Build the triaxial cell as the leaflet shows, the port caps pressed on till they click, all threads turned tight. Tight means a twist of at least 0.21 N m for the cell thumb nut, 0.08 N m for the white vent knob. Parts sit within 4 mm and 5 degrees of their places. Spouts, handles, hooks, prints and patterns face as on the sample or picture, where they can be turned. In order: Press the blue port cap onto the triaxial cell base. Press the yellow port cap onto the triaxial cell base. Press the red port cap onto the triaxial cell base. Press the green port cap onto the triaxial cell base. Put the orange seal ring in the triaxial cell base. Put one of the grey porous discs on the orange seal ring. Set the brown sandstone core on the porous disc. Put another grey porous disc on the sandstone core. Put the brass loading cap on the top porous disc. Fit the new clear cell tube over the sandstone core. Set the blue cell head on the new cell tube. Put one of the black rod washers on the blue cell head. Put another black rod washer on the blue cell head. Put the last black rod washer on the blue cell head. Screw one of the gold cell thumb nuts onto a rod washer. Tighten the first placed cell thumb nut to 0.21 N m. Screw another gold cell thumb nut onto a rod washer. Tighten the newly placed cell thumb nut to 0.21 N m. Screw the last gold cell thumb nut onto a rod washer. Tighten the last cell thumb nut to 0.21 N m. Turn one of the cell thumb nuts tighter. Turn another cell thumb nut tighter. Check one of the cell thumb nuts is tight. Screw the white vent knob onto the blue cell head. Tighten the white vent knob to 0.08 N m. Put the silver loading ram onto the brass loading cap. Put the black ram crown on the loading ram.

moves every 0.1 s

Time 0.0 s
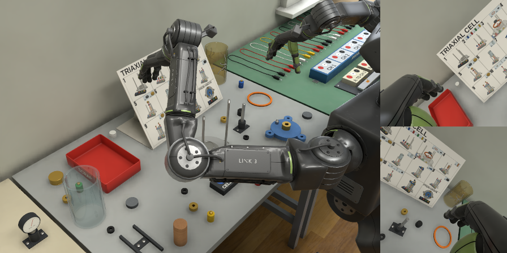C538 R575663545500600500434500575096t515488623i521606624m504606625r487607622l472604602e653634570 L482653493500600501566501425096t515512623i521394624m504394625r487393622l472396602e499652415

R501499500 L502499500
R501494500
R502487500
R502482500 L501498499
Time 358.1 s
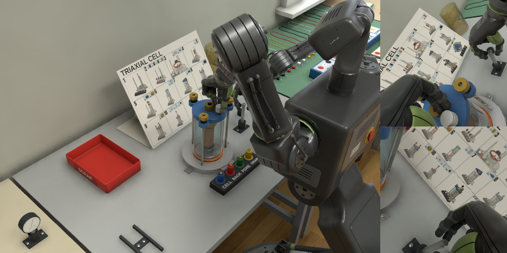C538 R547713555497600499407498537020t515529624i524565626m507565625r490540566l478539559e633660593 L523679509498600499536500407026t515474625i523433625m507433625r490460566l479461559e524587426

L498499500501462500500e513494521
L499499501501458501500e505498528
L501498501501453501500e497503536
L502498501501449501500e490508543
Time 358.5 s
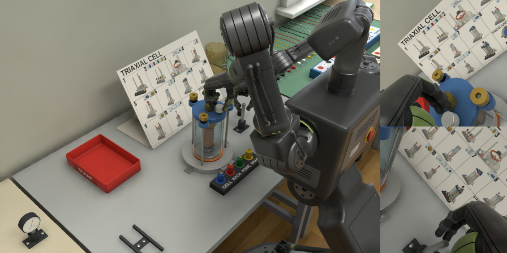C538 R547713555498600499407498537020t515529624i524565626m507565625r490540566l478539559e633660593 L522679509499600499584500446027t515474625i523433625m506432625r490460566l479461559e527586438

L501499500501448501500e484514547
L500500500501448500500e479520547
L500500499501448500500e478524544
L500500498500448501500
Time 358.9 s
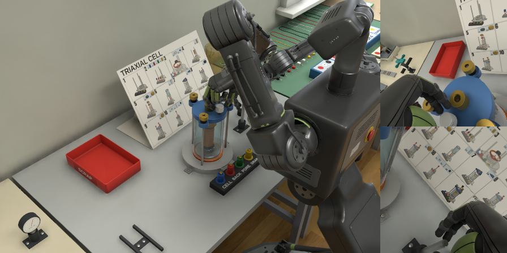C538 R547713555497600499407498537020t515529624i524565626m507565625r490540566l478539559e633660593 L523679510500600500598500522027t515474625i523433625m506432625r490460566l479461559e519593457

L500500498500449501500
L500499498500455501500
L500499498500463500500
L499499498500477500500
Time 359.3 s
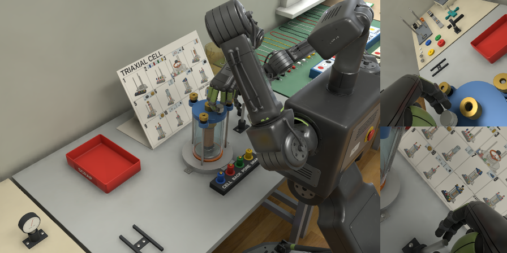C538 R547713555497600499407498537020t515529624i524565626m507565625r490540566l478539559e633660593 L523679510500600499562500579027t515474625i523433625m506432625r490460566l479461559e521597467

L499499498500491500500
hold
hold
L500499498500502500500t500497500i500502500m500502500
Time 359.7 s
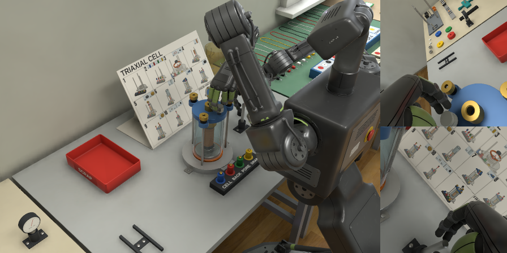C538 R547713555498600499407498537020t515529624i524565626m507565625r490540566l478539559e633660593 L522679510501600499555500583027t515474625i523433625m506432625r490460566l479461559e521597468

L499500498500504500500t500494500i500505500m500505500
L499500498500507499500
L500499498500512499500t500497500i500505500m500505500
L500499498500521499500t500500499i500505500m501500500
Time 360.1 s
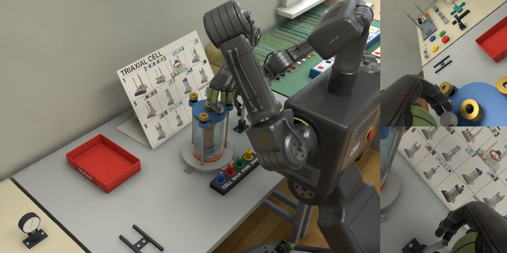C538 R547713555498600499407498537020t515529624i524565626m507565625r490540566l478539559e633660593 L522679510501600499564500577020t515471625i523437626m506436626r490460566l479461559e521597467

L500499499500530499500t500497499i500501500m500501499
L501499499500539499500t500485496i499505498m500506497r500500499l500500499
L501499499500544498500t502475491i498509496m499512495r500500497l500500497
L501499499500535498500t501475491i498510496
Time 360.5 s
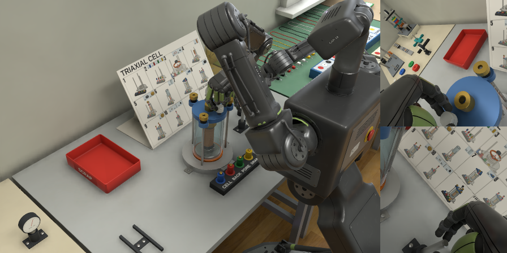C538 R547713555497600499407498537020t515529624i524565626m507565625r490540566l478539559e633660593 L523680510502600498595499531017t516469624i523439625m506436625r491460565l479461558e516596460

L500499498500523499500t501473490i498512496m500513495r500500497
L500499498500517500500t501471488i498513495m500514494r500500497l501499498
L500499498500516500500t501470488i498514495m500515494l501499498
L500499499500516499500t501470487r500500497l501499498e494501488
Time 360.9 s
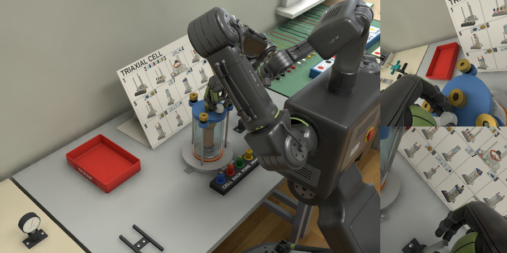C538 R547713555497600499407498537020t515529624i524565626m507565625r490540566l478539559e633660593 L523680510501600497600499500016t517468624i523439625m506437625r491460561l479460555e512596454

L500499498500518499500r499500497l500500498
L500499498500530499500
L500499499500542498500r500499498l500500498
L500499498500548498500t500473489i499512496m499513494r500499498l500499498e466521459
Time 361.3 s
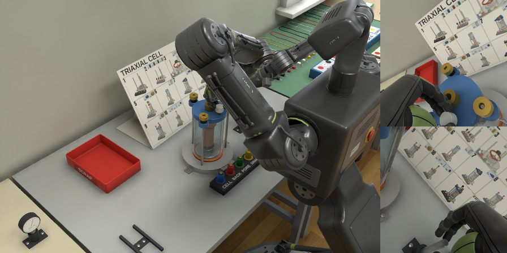C538 R547713555497600499407498537020t515529624i524565626m507565625r490540566l478539559e633660593 L523680509501600496590497457015t517468624i523439625m506437625r490460558l479460553e504600444

L500499498500549498500
L500499498499549498500t500470487i498513495m500515493r500499499
L500499498499549498500l500499499e471538461
L500499498499547498500r500499499
